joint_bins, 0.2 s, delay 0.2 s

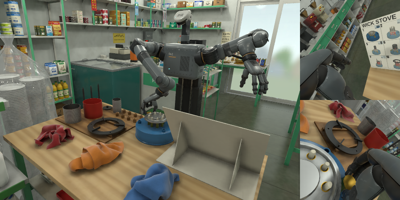R joints 101 19 -108 79 -95 87 -38, 503 7 103, 0 0 -100, 46 -89 0, 26, tips 14 25 123, 25 68 125, 6 67 125, -13 41 58. L joints 71 139 -74 116 -91 59 -132, 398 522 333, 0 0 -100, -70 -71 0, 96, tips 17 13 122, 29 -106 123, 6 -107 125, -18 -107 121. Torso joints 683. Camera 1417 637 579, -78 -53 -33, -57 82 2

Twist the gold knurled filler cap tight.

128 128 128 128 128 128 128 86 129 125 128 128 129 128 128 130 128 128 128 128 128 128 128 128 128 128 128 255 128 128 128 128 128 128 128 128 128 128 128 128 128
